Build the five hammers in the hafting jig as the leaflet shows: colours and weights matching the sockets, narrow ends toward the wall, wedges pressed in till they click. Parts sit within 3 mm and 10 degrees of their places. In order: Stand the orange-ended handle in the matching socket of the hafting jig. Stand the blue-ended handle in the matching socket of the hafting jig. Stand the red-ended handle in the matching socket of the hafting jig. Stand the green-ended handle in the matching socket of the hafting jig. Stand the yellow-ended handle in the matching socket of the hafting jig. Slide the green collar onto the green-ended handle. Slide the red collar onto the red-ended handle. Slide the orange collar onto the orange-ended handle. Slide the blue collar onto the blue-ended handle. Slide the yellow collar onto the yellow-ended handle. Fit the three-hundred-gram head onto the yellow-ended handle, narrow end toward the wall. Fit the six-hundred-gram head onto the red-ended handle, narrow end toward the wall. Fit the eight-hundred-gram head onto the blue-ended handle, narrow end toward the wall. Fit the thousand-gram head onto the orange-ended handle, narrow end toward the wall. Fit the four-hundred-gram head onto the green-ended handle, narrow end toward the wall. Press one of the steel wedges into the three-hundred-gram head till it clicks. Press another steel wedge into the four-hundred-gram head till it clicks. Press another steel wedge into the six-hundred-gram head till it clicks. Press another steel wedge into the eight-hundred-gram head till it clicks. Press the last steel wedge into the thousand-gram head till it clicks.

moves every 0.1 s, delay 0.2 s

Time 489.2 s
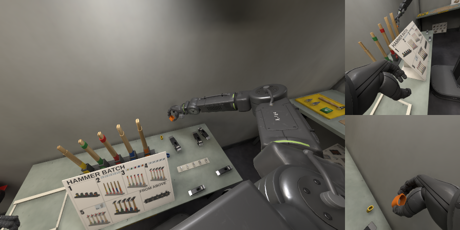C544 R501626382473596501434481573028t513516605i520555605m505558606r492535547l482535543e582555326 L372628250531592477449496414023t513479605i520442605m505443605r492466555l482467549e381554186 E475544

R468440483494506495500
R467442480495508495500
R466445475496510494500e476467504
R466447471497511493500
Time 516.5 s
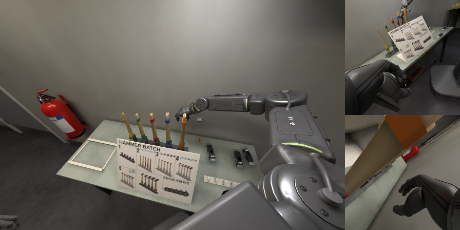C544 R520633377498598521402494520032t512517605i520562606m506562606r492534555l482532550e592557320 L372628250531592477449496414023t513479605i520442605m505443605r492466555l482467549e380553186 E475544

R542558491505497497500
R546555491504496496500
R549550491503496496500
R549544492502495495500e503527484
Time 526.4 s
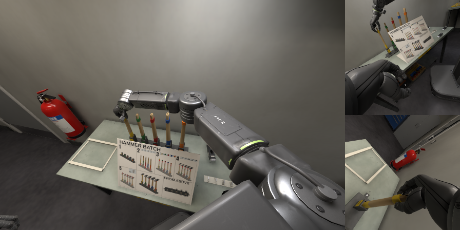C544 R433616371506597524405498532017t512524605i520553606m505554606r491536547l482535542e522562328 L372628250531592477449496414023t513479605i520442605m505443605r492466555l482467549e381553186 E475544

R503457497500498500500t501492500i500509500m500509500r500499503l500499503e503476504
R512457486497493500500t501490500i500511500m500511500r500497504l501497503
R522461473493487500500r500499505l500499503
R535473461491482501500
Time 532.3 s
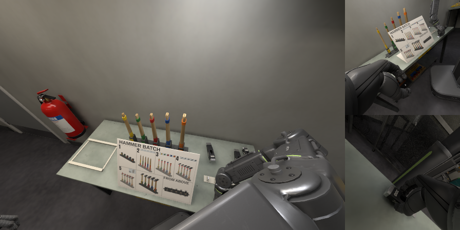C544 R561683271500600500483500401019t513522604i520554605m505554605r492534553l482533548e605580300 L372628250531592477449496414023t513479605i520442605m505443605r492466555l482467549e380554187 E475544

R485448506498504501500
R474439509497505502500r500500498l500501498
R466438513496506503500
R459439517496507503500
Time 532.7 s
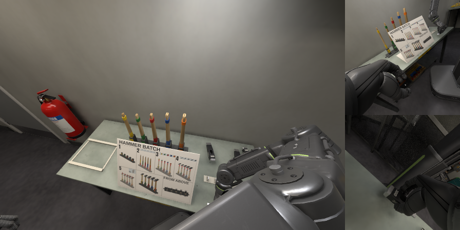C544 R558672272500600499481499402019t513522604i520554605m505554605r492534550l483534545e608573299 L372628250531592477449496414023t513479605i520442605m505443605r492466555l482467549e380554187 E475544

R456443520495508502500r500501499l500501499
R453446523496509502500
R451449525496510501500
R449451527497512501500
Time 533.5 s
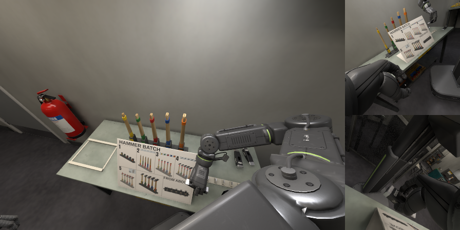C544 R528634287495600492461490408019t513522604i520554605m505554605r492535548l482535543e605567306 L372628250531592477449496414023t513479605i520442605m505443605r492466555l482467549e380554187 E475544

R446461535499518499500
R446463537500519499500
R446465538501520499500e464497526
R446467539501521499500e462494525
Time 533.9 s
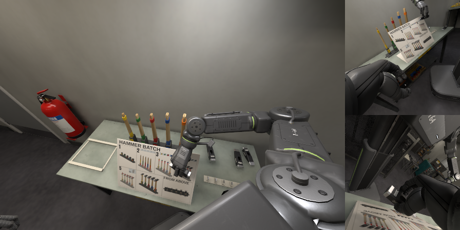C544 R510619298495599491444490418019t513522604i520554605m505554605r492535547l482535543e595568315 L372628250531592477449496414023t513479605i520442605m505443605r492466555l482467549e380554186 E475544

R446468540501522499500e459491524
R445470542501523499500e458489522
R445473544502524499500
R446476546503524498500
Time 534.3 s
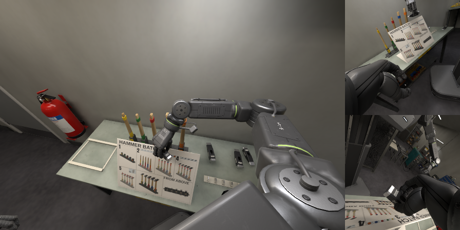C544 R491608312495600493426491433019t513522604i520554605m505554605r492535547l482535543e582566324 L372628250531592477449496414023t513479605i520442605m505443605r492466555l482467549e381553186 E475544

R446478547503525498500
R447480549503525498500
R447483550503526499500
R447487552503526499500e449486506
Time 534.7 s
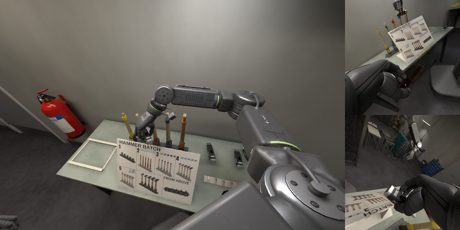C544 R472599328497600495410495456019t513522604i520554605m505554605r492535547l482535543e566562330 L372628250531592477449496414023t513479605i520442605m505443605r492466555l482467549e381553186 E475544

R448491553504526499500e446485503
R449495554504525498500e441486499
R451501555503525498500e437490494
R454509554503523499500e436497488
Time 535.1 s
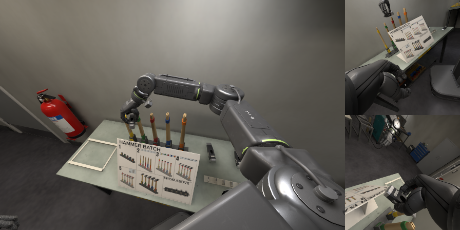C544 R454594345498600497401498485019t513523604i520554605m505554605r492535547l482535543e549558333 L372628250530592477449496414023t513479605i520442605m505443605r492466555l482467549e381553186 E475544

R460517551502521500500e434503483
R472523538502515500500e447507482
R484525524502510500500e462509485
R495518511502506500500
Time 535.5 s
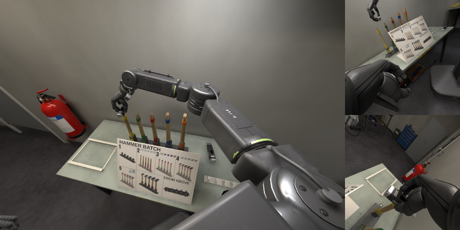C544 R437596364500600499401500512019t513523604i520554605m505554605r492535547l482535543e527556330 L372628250530592477449496414023t513479605i520442605m505443605r492466555l482467549e381553186 E475544

R501509505
hold
hold
hold
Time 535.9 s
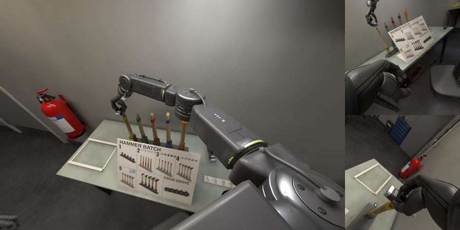C544 R433603370500600499402501522019t513523604i520554605m505554605r492535547l482535543e518558327 L372628250531592477449496414023t513479605i520442605m505443605r492466555l482467549e381553186 E475544

hold
hold
hold
R503498498
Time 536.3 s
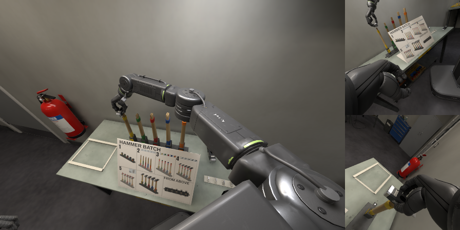C544 R433604371500600500402501522019t513523604i520554605m505554605r492535547l482535543e518558327 L372628250531592477449496414023t513479605i520442605m505443605r492466555l482467549e381553186 E475544

hold
hold
hold
hold
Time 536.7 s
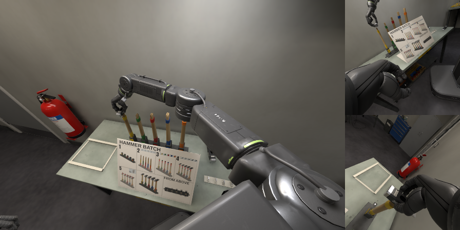C544 R433603371500600500402500522019t513523604i520554605m505554605r492535547l482535543e518558327 L372628250531592477449496414023t513479605i520442605m505443605r492466555l482467549e381553186 E475544

R502500498500501501500
R502501498500503501500t503517495i498491497r499501500
R502503499
R502504499
R502505499
R502506498
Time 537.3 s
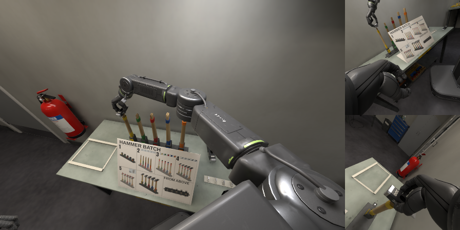C544 R433605370500600500403500524019t514522604i519554605m505554605r491536547l482535543e519559327 L372628250531592477449496414023t513479605i520442605m505443605r492466555l482467549e381553186 E475544

R502506498
R502498499
Rt500517495
hold
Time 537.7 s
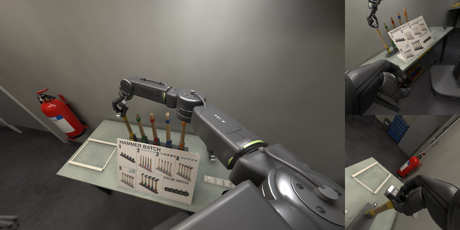C544 R433607371500600500403500524019t514522604i519554605m505553605r491536547l482535543e519560327 L372628250531593477449496414023t513479605i520442605m505443605r492466555l482467549e381553186 E475544

hold
hold
hold
R502493498
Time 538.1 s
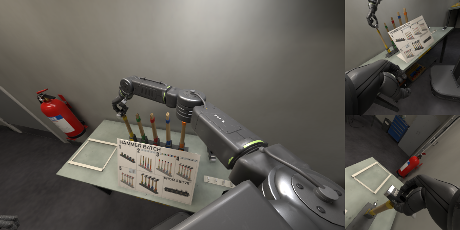C544 R433606370500600500403500524019t513522604i519554605m505553605r491536547l482535543e519559327 L372628250531592477449496414023t513479605i520442605m505443605r492466555l482467549e381553186 E475544

R501490498500501501500
R502490498
R502494499
hold
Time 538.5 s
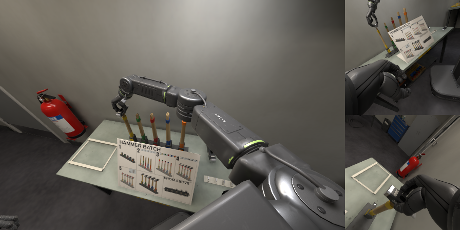C544 R433604370499600500403499525019t513522604i519554605m505553605r491536547l482535543e519559327 L372628250531592477449496414023t513479605i520442605m505443605r492466555l482467549e381553186 E475544

R502498499
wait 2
R502500499500497499500
R501501499500495498500
R501503499500495498500t500517495i500492498
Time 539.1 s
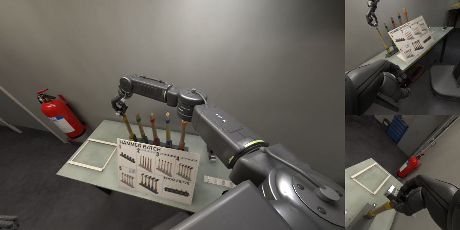C544 R433603370499600500403499525019t513522604i519554605m505553605r491536547l482535543e520558327 L372628250531592477449496414023t513479605i520442605m505443605r492466555l482467549e381553186 E475544

R501504499500497499500
R502505499
R502505499
R502505498
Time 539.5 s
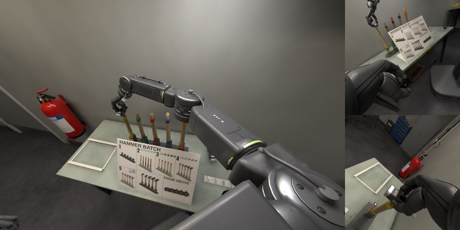C544 R433605371501600499402501520019t513522604i520554605m505554605r491536547l482535543e517559326 L372628250531592477449496414023t513479605i520442605m505443605r492466555l482467549e381553186 E475544

R502505498
R502505498
R502506499
R502506499
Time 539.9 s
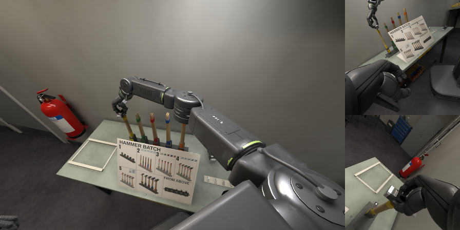C544 R432607370501600499402501520019t513522604i520553605m505554605r491536547l482535543e517560326 L372628250531592477449496414023t513479605i520442605m505443605r492466555l482467549e381553186 E475544

R502506499
R502505499
R502504499
hold
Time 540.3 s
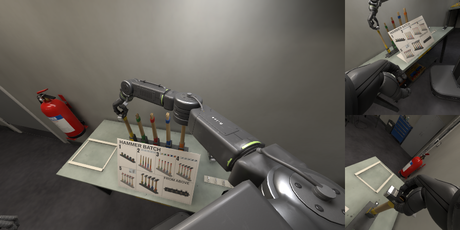C544 R432610371501600499402501520019t513522604i520553605m505554605r491536547l482535543e516562325 L372628250531592477449496414023t513479605i520442605m505443605r492466555l482467549e381553186 E475544

hold
hold
hold
hold
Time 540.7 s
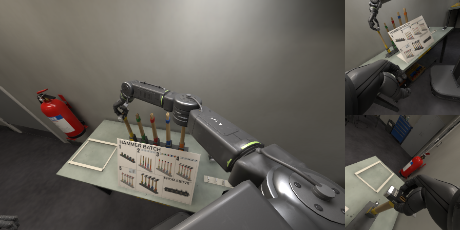C544 R432611371501600499402501520019t513522604i520553605m505554605r491536547l482535543e516562325 L372628250531592477449496414023t513479605i520442605m505443605r492466555l482467549e381553186 E475544

R503498498
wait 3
R502498499t501514496i498493498m500494498
Rt500505499i499497499m500498499
Rt500499500i500501500m500501500
R502496499i501500500
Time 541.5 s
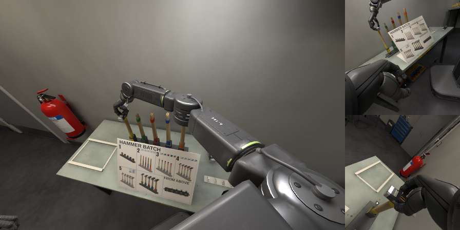C544 R433611370501600499402501520019t513522604i520553605m505554605r491536547l482535543e517562325 L372628250531592477449496414023t513479605i520442605m505443605r492466555l482467549e381553186 E475544

R502486499i501501500
R504473499t500499500i500502500m500501500
R513457502501502503500t500496500i500505500m500504500
R527449505501503506500t500490500i500510500m500511500r500498502l500498502e541480518
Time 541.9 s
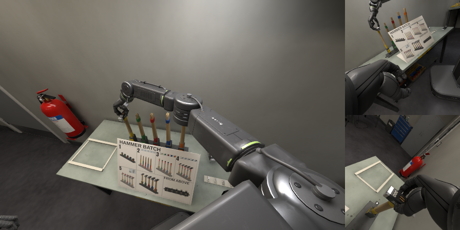C544 R433610371501600499402501520022t512520604i521555605m506555606r491536547l482535543e516562325 L372628250531592477449496414023t513479605i520442605m505443605r492466555l482467549e381553186 E475544

R549453510502505511500i500511500m500511500r500499503l500499502e568486523
R567466513502507514500i499507500r500499505l500499504e588495518
R581483514502511515500t500498500r500499504
R586497512501514514500r500500503
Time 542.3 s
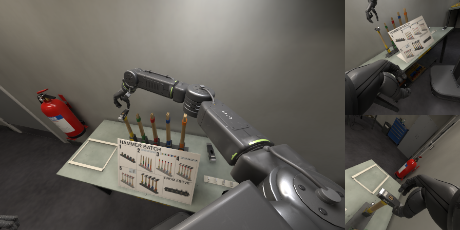C544 R437597372497600501403497522036t512514604i521562606m506563606r491535549l482534544e530556331 L372628250531592477449496414023t513479605i520442605m505443605r492466555l482467549e381553186 E475544

R586508509500518513500r500500502l500500501
R584516506498521512500r500500502l500500501
R581521504496524510500
R579524501494526508500l501500501
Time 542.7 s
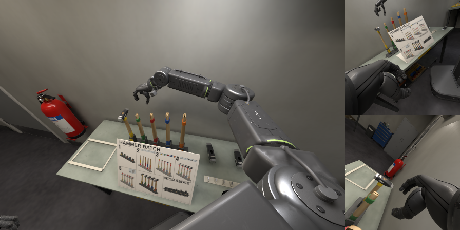C544 R462591377480598506408480535044t512511604i520567605m506568606r491534553l481534548e562559332 L372628250531592477449496414023t513479605i520442605m505443605r492466555l482467549e381553186 E475544

R574526499493527507500r500500501
R569527497492527506500
R564527496492527505500l500500501
R561527495491528504500
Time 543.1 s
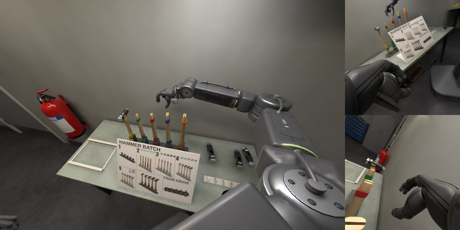C544 R489598378471595510425471560044t512511604i520567605m506568606r491534555l482534549e587562322 L372628250531592477449496414023t513479605i520442605m505443605r492466555l482467549e380553186 E475544

R558527493491528502500l500499501
R556527492491528502500
R554527492491527501500
R553527491491527501500
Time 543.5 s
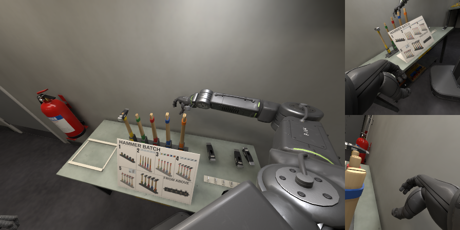C544 R513608377468594511454475586044t512511604i520567605m506568606r491534556l482533550e601563312 L372628250531592477449496414023t513479605i520442605m505443605r492466555l482467549e380554186 E475544

R552527490491527500500
R551527490491528500500
R550527489491528499500
R549527489491528499500
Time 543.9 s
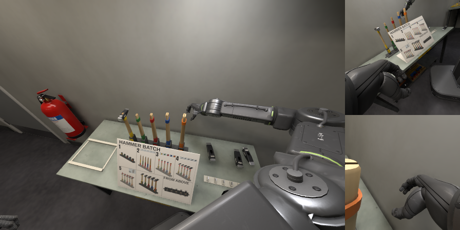C544 R532617374470595511485484598044t512511604i520567605m506568606r491534556l482533550e608561304 L372628250531592477449496414023t513479605i520442605m505443605r492466555l482467549e380554186 E475544

R550527488492528499500
R550527487492528498500
R550528486492528498500
R550528486492528497500
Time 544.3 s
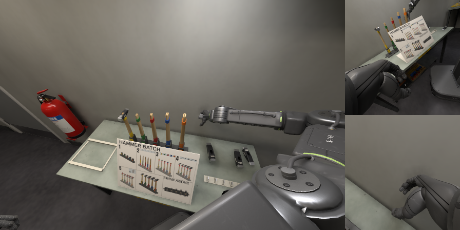C544 R549627370474596510518495598044t512511604i520567605m506568606r491534556l482533550e612558299 L372628250531592477449496414023t513479605i520442605m505443605r492466555l482467549e380554186 E475544

R551529486493528497500
R551529485493528496500
R552530484493528496500
R554530484493528496500
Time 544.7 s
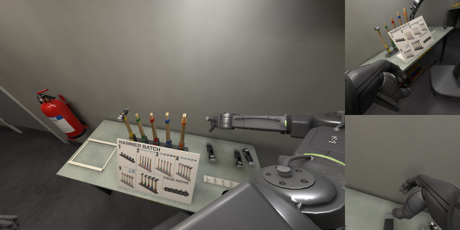C544 R564635366478597509546502589044t512511604i520567605m506568606r491534556l482533550e614557297 L372628250531592477449496414023t513479605i520442605m505443605r492466555l482467549e380554187 E475544

R556531483494528496500
R557532482494528495500
R560533481495528495500
R563534480495528495500
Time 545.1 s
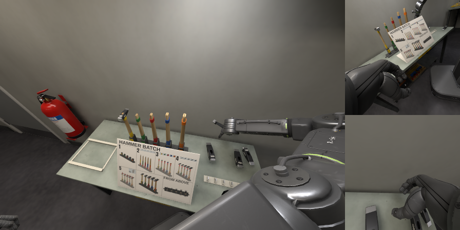C544 R582646361485599507572506569044t512511604i520567605m506568606r491534556l482533550e614558296 L372628250531592477449496414023t513479605i520442605m505443605r492466555l482467549e380554187 E475544

R566535479495528495500
R568536479495527494500e494515505
R568536479496526494500e492518506
R564533482497524495500e490520508
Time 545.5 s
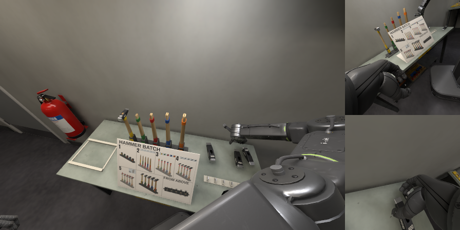C544 R603657354492600505591505541044t512511604i520567605m506568606r491534556l482533550e613561296 L372628250531592477449496414023t513479605i520442605m505443605r492466555l482467549e380554187 E475544

R550525486497520497500
R533517491498515498500
R516509495
R506504498500504499500
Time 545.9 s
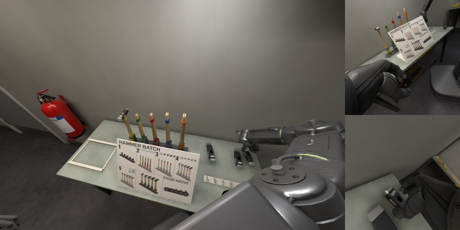C544 R628671347499600501600501508044t512511604i520567605m506568606r491534556l482533550e610567298 L371628250530593477449496414023t513479605i520442605m505443605r492466555l482467549e380554186 E475544

hold
hold
hold
hold
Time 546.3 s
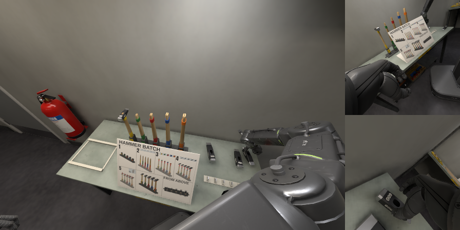C544 R632673346500600500600500501044t512511604i520567605m506568606r491534556l482533550e609570299 L371628250530593477449496414023t513479605i520442605m505443605r492466555l482467549e380554186 E475544

hold
R499500499
R498500499
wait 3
R501509498
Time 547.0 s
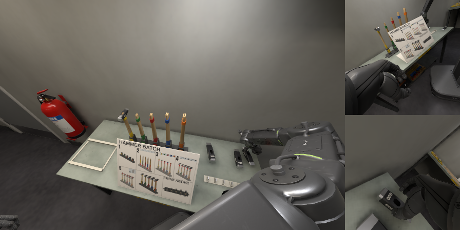C544 R632673346500600500600500501044t512511604i520567605m506568606r491534556l482533550e609570299 L372628250530592477449496414023t513479605i520442605m505443605r492466555l482467549e380554187 E475544

R501519496t500503500i500497500m500497500
R501525495t500505500i500495500m500494500
R501523496t500505500i500495500
R501515498500500500500t500505500i500495500m500494500
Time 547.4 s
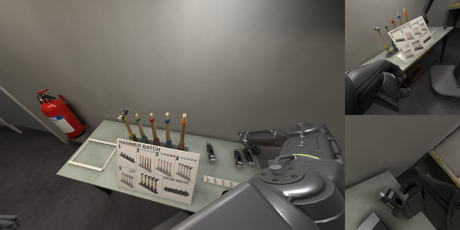C544 R632676346500600500600500501043t512511604i520567606m506567606r491534556l482533550e608572300 L372628250530593477449496414023t513479605i520442605m505443605r492466555l482467549e380554187 E475544

Rt500504500i500494500m500494500
Rt500504500i500494500m500494500
Rt500504500i500494500m500499500
Rt500504500i500500499
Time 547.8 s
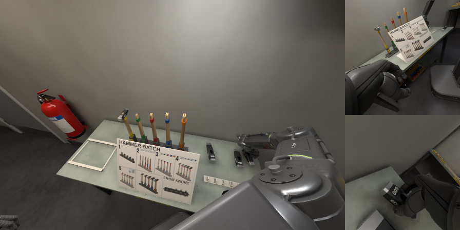C544 R632682345500600500600500501029t513518605i520559606m506559606r491534556l482533550e605577301 L372628250530593477449496414023t513479605i520442605m505443605r492466555l482467549e380554186 E475544

Rt501507499i499495499m499494498r500500499l501500499
Rt501515496i499490497m499490496r500500497l501500498
Rt502521493i499486496m499487495
Rt502521493l501500498
R500497499t502522493i498487496m500487495r500500498l501500498
R500488499500499500500r500500498
R498475500500496500500r500500498l500500498
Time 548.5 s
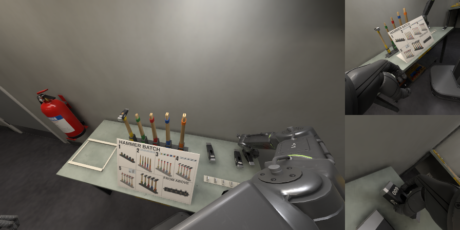C544 R632682345500600500600500501024t513520604i520557605m505557605r491534553l482533548e605577301 L371628250530593477449496414023t513479605i520442605m505443605r492466555l482467549e380554186 E475544

R493460502499489500500
R484448505498481501500m499488496r500500498l500500498
R471440509497474502500
R460435513496470502500
